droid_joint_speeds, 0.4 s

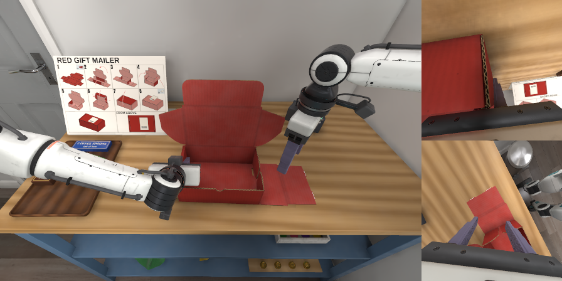R joints 106 42 -111 95 101 -79 0, 490 -219 975, 0 0 -100, -77 64 0, 81. L joints 86 25 -121 110 15 -72 114, 558 88 883, 80 -3 -60, 4 100 0, 9. Torso joints 397. Base. Head 0 44. Camera 151 0 1371, 72 0 -69, 0 -100 0

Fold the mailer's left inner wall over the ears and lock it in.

[-0.09, -0.03, -0.01, -0.38, 0.03, 0.00, 0.70, 0.37, 0.01, 0.14, 0.00, -0.10, -0.01, 0.17, -0.05, 1.00, 0.000, 0.000, 0.000, 0.000, 0.00, 0.00]
